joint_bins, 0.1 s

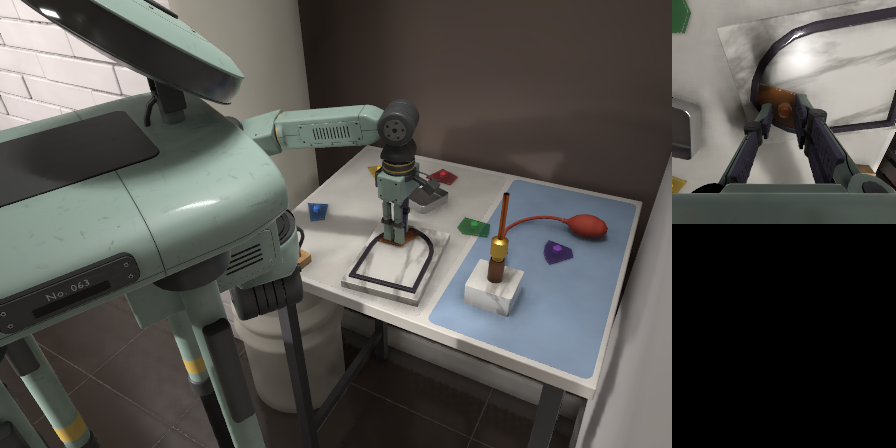R joints -78 100 72 127 70 98 17, 577 83 44, 0 0 -100, -93 -38 0, 28. Torso joints 593. Base. Camera 11 -615 698, 42 70 -58, 83 -55 -7

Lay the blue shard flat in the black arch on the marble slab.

127 130 126 127 125 129 129 60 128 128 128 128
